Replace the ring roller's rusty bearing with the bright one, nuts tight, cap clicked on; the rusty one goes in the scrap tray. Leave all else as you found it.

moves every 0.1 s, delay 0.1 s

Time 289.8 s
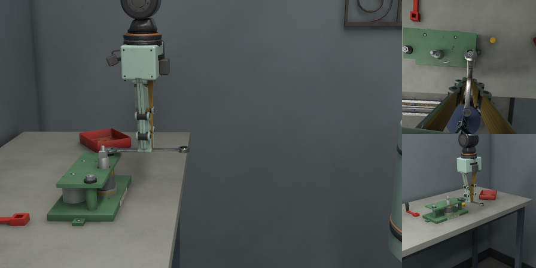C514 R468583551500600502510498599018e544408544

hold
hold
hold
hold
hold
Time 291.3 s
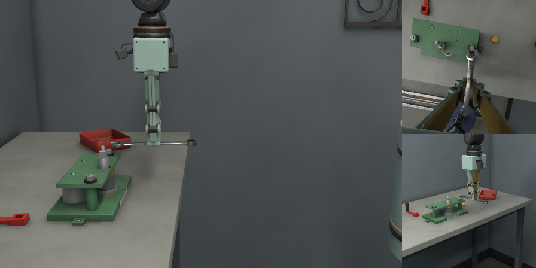C514 R472576552499600499496501600017e551402545

R487479467500472499500
R484492460500466500500
R482503457500464500500
R484508459499467500500
R487521469498475501500
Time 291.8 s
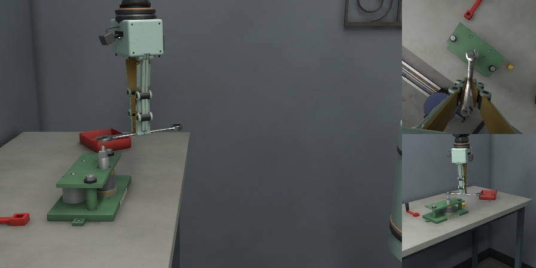C514 R464570531502600501437501578017e548405533

R491534480498483502500
R496532490498491502500
R500522497
R501510501
hold
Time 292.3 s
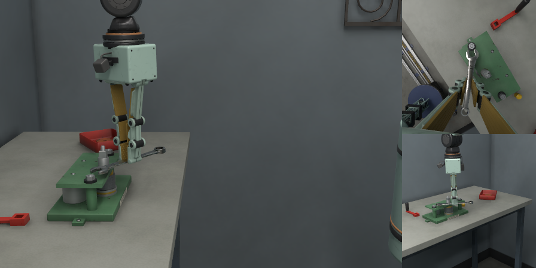C514 R462583525501600500425501566017e540412530

hold
hold
hold
R500499499501501500500
R500499497501502500500
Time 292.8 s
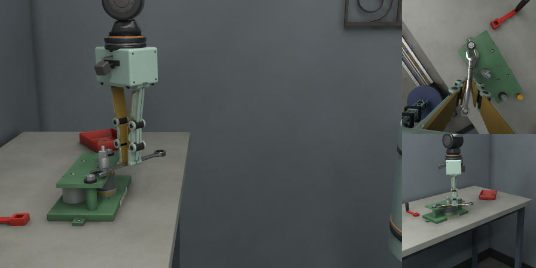C514 R461583525500600500426501567017e540411530

R500499495501502500500
R499500494
R498500494
R498500495
R498499495
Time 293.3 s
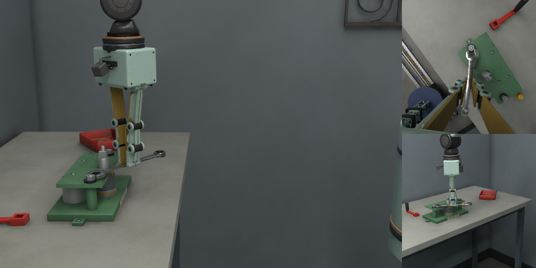C514 R461583523500600501428500569017e540412528

R497499494
R498500495
R498500495
R498499495
R498499496
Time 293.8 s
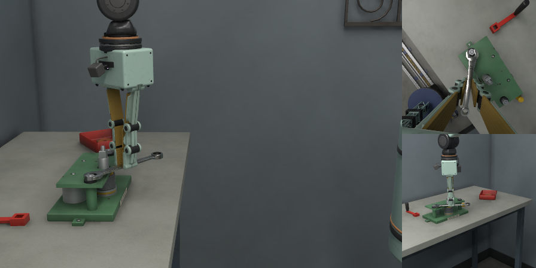C514 R459583520500600501428500569017e540413526

hold
hold
hold
R505499495500508500500
R509499491500515500500
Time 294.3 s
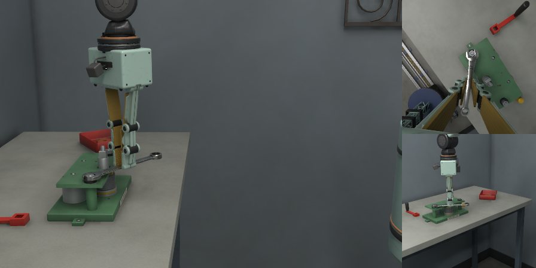C514 R460583519500600501431500572017e540412526

R510499488500518500500
R509500487498518499500
R509500487497518499500
R508500486497518499500
R507500485497519499500
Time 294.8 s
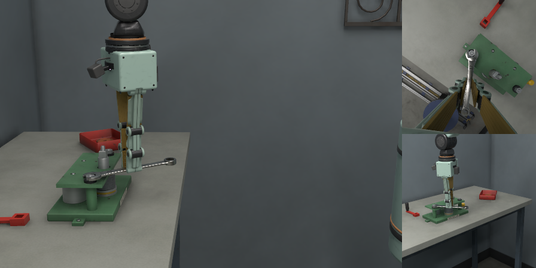C514 R464583513499600503458497591017e542410521

R506499485497519499500
R505499485497519499500
R504499484497519500500
R503500483497519500500
R502499483497519500500
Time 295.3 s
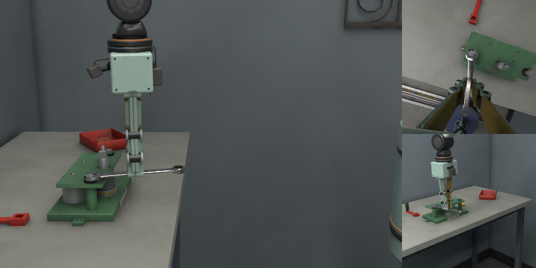C514 R467583505500600503491497600017e543410516

R500499483497520500500
R499499483497520500500
R498500482497520501500
R497500482497520501500
R496500482497520501500
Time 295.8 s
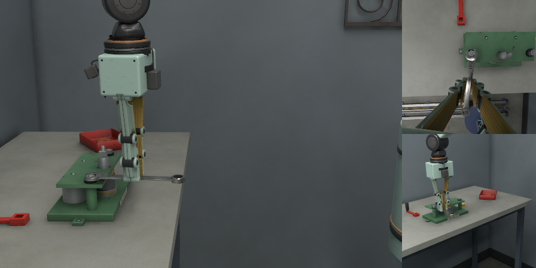C514 R467583497501600503525496597017e543411512

R494499483496520501500
R493499483496521501500
R492500483496521502500
R491500483497521502500
R489499484497521502500
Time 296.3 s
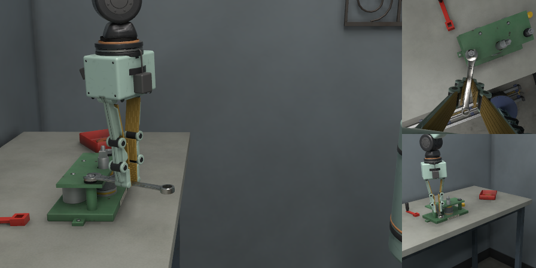C514 R464583490502600503555497584017e542414508

R488500484497522502500
R487500485497522502500
R486500486497522503500
R485500486498522503500
R483500487498522503500
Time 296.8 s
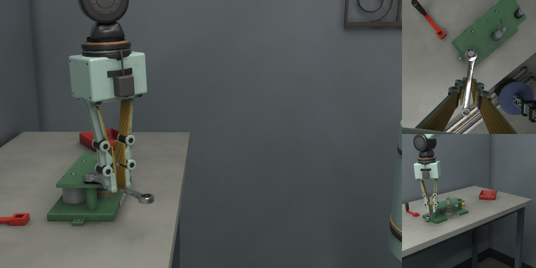C514 R459583484503600502579497561017e539417505

R482500488498523503500
R481500489498523503500
R480500490498522503500
R480500491498522504500
R479500493499523504500
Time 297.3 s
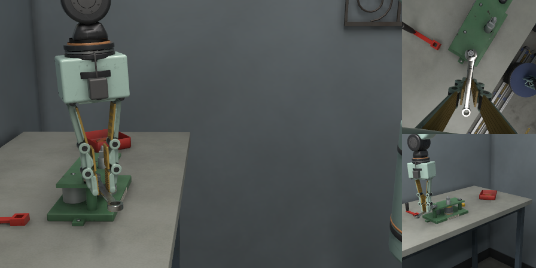C514 R452583480504600501595496531018e535422503

R478499494499523504500
R478500495499522504500
R483500497499515504500
R488499498
hold
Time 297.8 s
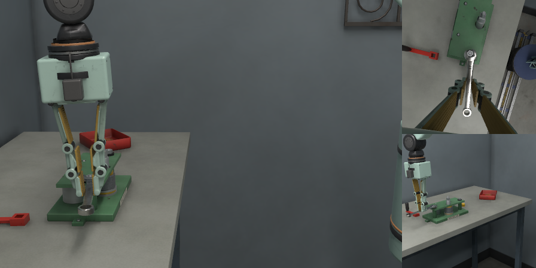C514 R448583479504600501600496508018e533425503

R491499498499505504500
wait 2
R490499499
R489499499499506503500
R489499499499507503500
R488499498499508503500
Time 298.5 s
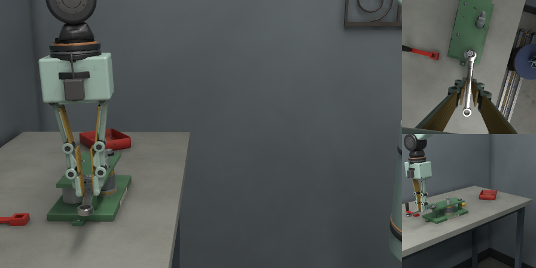C514 R447583479503600500600497506018e533425503

R488499499499508503500
R488499499499508503500
R488499499499508504500
R488499499499508504500
R488499499499508503500
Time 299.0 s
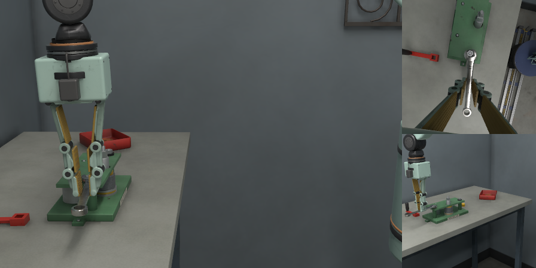C514 R446583479503600500600497501018e532425503

R488499499500508503500
R488499500500508503500
R488499500499508504500
R488499500499508504500
R488499500
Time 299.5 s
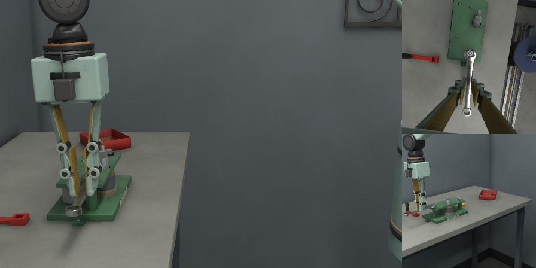C514 R445583479503600500600497496018e532426503

R488499500500508503500
R488499500500508503500
R487499500500508504500
R499501500500500500500
hold
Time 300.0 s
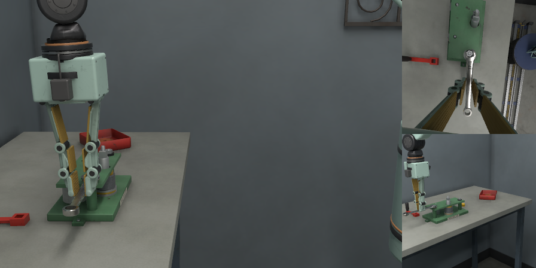C514 R444583479504600500600496495018e531427503

hold
hold
hold
hold
R500500500500500502500
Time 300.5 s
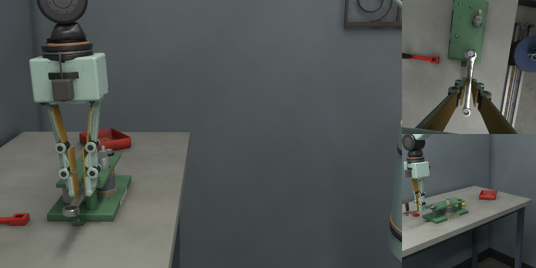C514 R444583479504600500600496496018e531427503

R501499500500496503500
R502499497500496503500
R503499494500496501500
R504497489
R504493487
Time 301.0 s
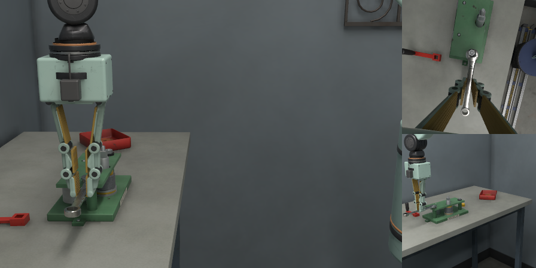C514 R446583477500600500600500503017e534424502

R502481491
R500468498500498500500
R500456507500497500500
R500454517500495499500
R500465533500490499500
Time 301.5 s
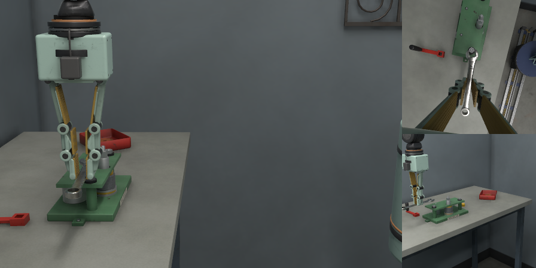C514 R446568476499600500600501507017e541415504

R499483547500486499500
R499499555500485499500
R499505556500484499500
R499509556501484500500
R499510556502484500500
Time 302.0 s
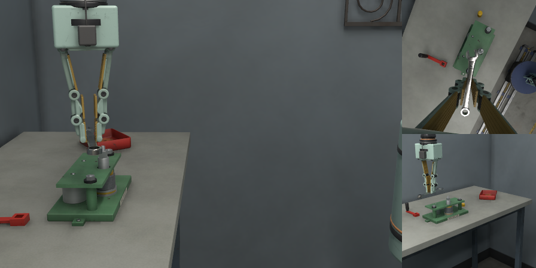C514 R446563502500600498594501533017e542411520

R499509555502484500500
R499509555502484500500
R499509556502484500500
R499509555501484500500
R498509555501484500500
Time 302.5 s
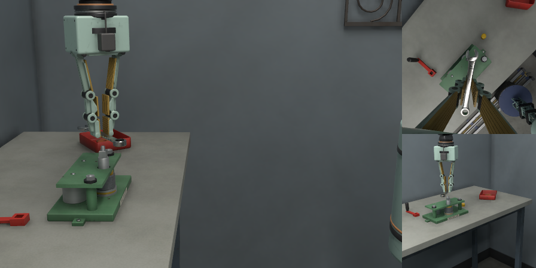C514 R446568532500600499580501560017e539412536

R499508555501484500500
R499508555502484501500
R499509555502484501500
R499509555502484500500
R499509555501484500500
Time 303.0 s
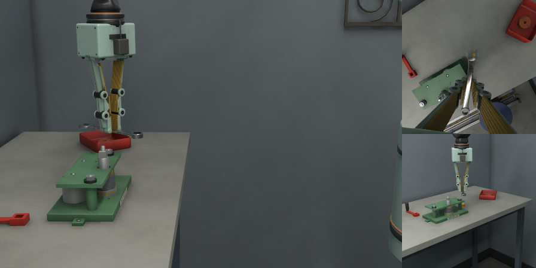C514 R445574565500600499555501584017e537416553

R499509555501484500500
R499510555502484501500
R499518552502485501500
R499528545501487501500
R499540533501491501500
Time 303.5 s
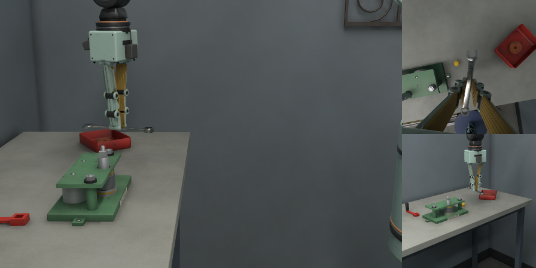C514 R445580591500600499531501595017e534424570

R499547521502494501500
R499546509
R500539502
R500526498
R500515498
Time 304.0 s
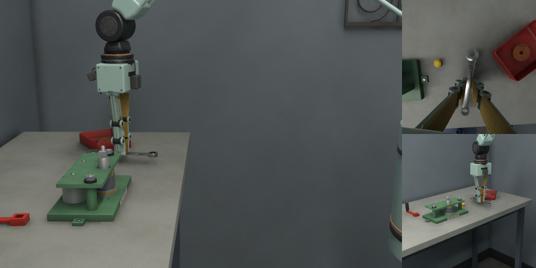C514 R445603599500600500523500597017e525436575

R500505499500500500500
R501502500500500500518
hold
hold
R500500499
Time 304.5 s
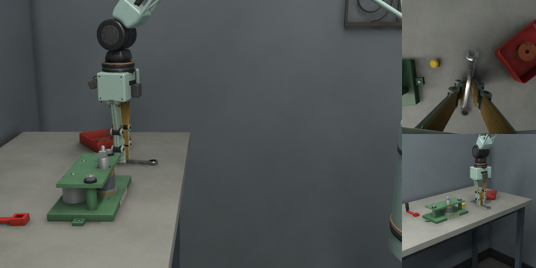C514 R445605599500600500523500597031e525437575

hold
hold
hold
R500492500
R500482500
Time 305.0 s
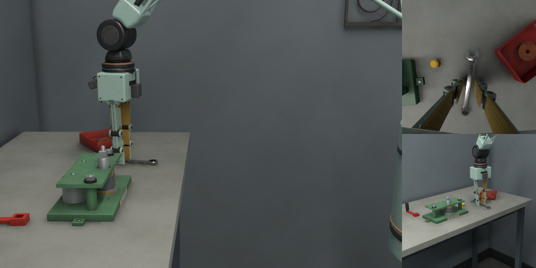C514 R445605599500600500523500597035e525436575

R499466498
R497456494500500500517
R493455481500499499500
R489462468500498499500
R484478457500497499500
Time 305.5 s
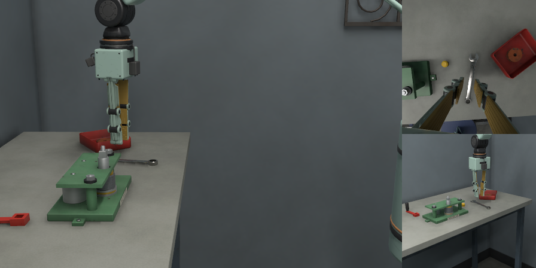C514 R443585593499600500522500598039e532425568

R483489451500497499500
R481498448499497500500
R481500447499497500500
R481501448499497500500
R481503448499497500500
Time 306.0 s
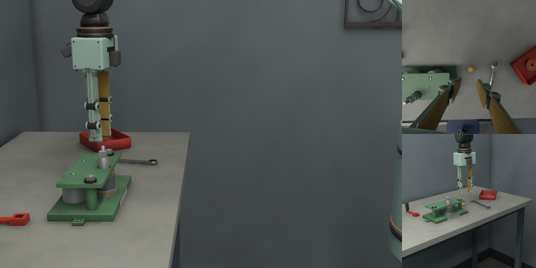C514 R432581564500600501516499599052e527427552

R482501448499497501500
R481499448499497501500
R482501448499497500500
R481502448499496501500
R481501448499496501500
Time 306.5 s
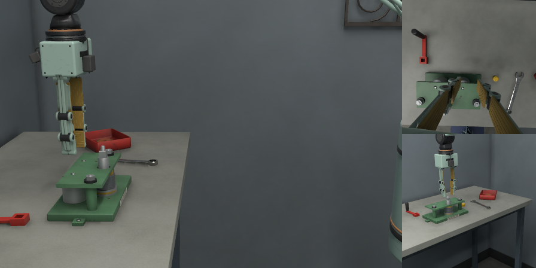C514 R423581539501600501511499599052e522434536

R482500448499497501500
R482501449499497501500
R482500449499497501500
R482503449498497501500
R481509450498497501500
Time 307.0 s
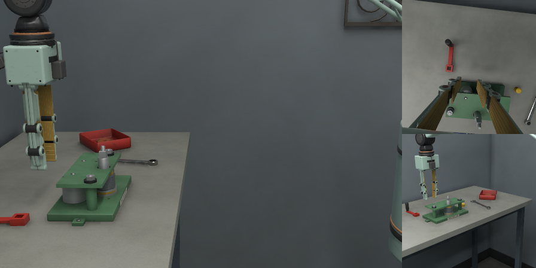C514 R413581511501600501505499600052e516444520

R485521459499498501500
R489533470499498501500
R494533485
R498523495
R500511500
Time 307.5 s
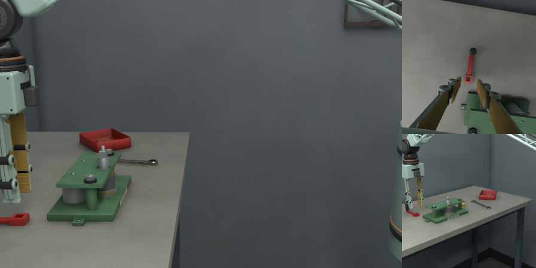C514 R407594494501600501502499600052e510457511

hold
hold
hold
R500506500
R501512500500501500500
